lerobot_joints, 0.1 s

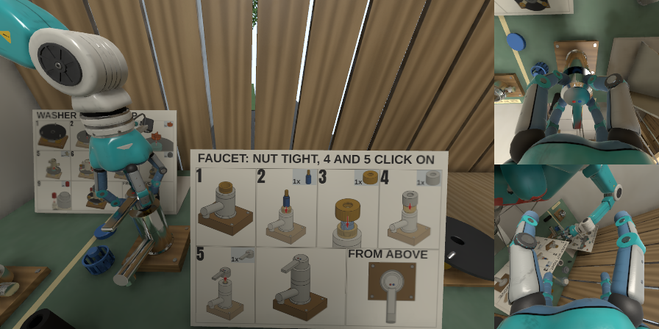R joints 57 45 -10 117 123 -82 58, 322 -104 559, -23 87 -43, 93 33 18, 126, tips 0 -73 123, 72 0 123, 0 72 123, -72 0 123. L joints 77 74 -102 127 -104 60 44, 333 302 174, 0 0 -100, 88 -47 0, 33, tips 0 23 122, 23 0 122, 0 -24 123, -24 0 123. Torso joints 579. Base. Camera 161 29 396, 80 28 -52, 33 -94 0
{"right_j1.pos": 57.3, "right_j2.pos": 45.1, "right_j3.pos": -9.6, "right_j4.pos": 117.2, "right_j5.pos": 123.1, "right_j6.pos": -81.5, "right_j7.pos": 58.3, "right_grip.pos": 100, "right_thumb_x.pos": 0.0, "right_thumb_y.pos": -72.6, "right_thumb_z.pos": 123.2, "right_index_x.pos": 72.4, "right_index_y.pos": 0.0, "right_index_z.pos": 123.3, "right_middle_x.pos": 0.0, "right_middle_y.pos": 72.4, "right_middle_z.pos": 123.3, "right_ring_x.pos": -72.4, "right_ring_y.pos": 0.0, "right_ring_z.pos": 123.3, "left_j1.pos": 77.3, "left_j2.pos": 74.2, "left_j3.pos": -102.1, "left_j4.pos": 127.5, "left_j5.pos": -104.1, "left_j6.pos": 60.0, "left_j7.pos": 43.5, "left_grip.pos": 26, "left_thumb_x.pos": 0.0, "left_thumb_y.pos": 22.6, "left_thumb_z.pos": 122.1, "left_index_x.pos": 22.9, "left_index_y.pos": 0.0, "left_index_z.pos": 122.2, "left_middle_x.pos": 0.0, "left_middle_y.pos": -24.2, "left_middle_z.pos": 122.5, "left_ring_x.pos": -24.2, "left_ring_y.pos": 0.0, "left_ring_z.pos": 122.6, "t1.pos": 579.0, "forward.pos": 0.0, "left.pos": 0.0, "turn_left.pos": 0.0}

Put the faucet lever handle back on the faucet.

{"right_j1.pos": 57.4, "right_j2.pos": 45.1, "right_j3.pos": -9.6, "right_j4.pos": 117.2, "right_j5.pos": 123.1, "right_j6.pos": -81.5, "right_j7.pos": 58.3, "right_grip.pos": 100, "right_thumb_x.pos": 0.0, "right_thumb_y.pos": -72.5, "right_thumb_z.pos": 123.2, "right_index_x.pos": 72.3, "right_index_y.pos": 0.0, "right_index_z.pos": 123.3, "right_middle_x.pos": 0.0, "right_middle_y.pos": 72.3, "right_middle_z.pos": 123.3, "right_ring_x.pos": -72.3, "right_ring_y.pos": 0.0, "right_ring_z.pos": 123.3, "left_j1.pos": 77.4, "left_j2.pos": 74.0, "left_j3.pos": -102.2, "left_j4.pos": 127.4, "left_j5.pos": -104.1, "left_j6.pos": 60.5, "left_j7.pos": 43.7, "left_grip.pos": 15, "left_thumb_x.pos": 0.0, "left_thumb_y.pos": -10.9, "left_thumb_z.pos": 98.6, "left_index_x.pos": -19.2, "left_index_y.pos": -3.0, "left_index_z.pos": 88.2, "left_middle_x.pos": 0.0, "left_middle_y.pos": 19.8, "left_middle_z.pos": 86.1, "left_ring_x.pos": 19.9, "left_ring_y.pos": -2.0, "left_ring_z.pos": 86.6, "t1.pos": 579.0, "forward.pos": 0.2, "left.pos": 0.0, "turn_left.pos": 0.0}
